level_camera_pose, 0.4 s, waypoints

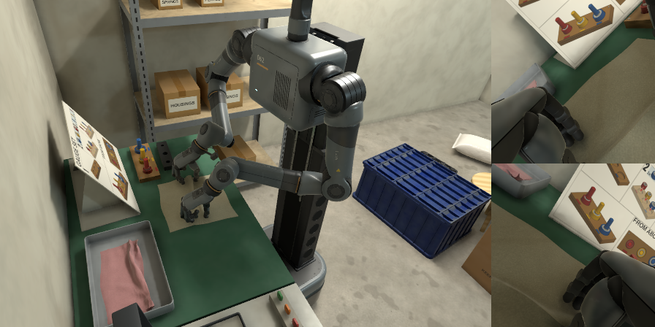R -191 899 1034, -1 100 -1, -97 -2 -25, 32, tips 17 7 123, 24 55 125, 6 55 124, -13 40 66. L -135 899 845, -1 100 -1, 97 1 25, 32, tips 17 -5 124, 24 -53 124, 6 -55 124, -13 -41 66. Base. Camera 915, 3 62 79, 100 -5 0
R452725509499600499403498475032t500500500i500500500m500500500r500500500 L466725461499600499597501525032t500500500i500500500m500500500r500500500 B500500500

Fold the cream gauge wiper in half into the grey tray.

R452725509498600500403498475024t500502500i499493499m500497500r500501499 L467726461500600499596500526017t500487500i500504500m500505499r500500501
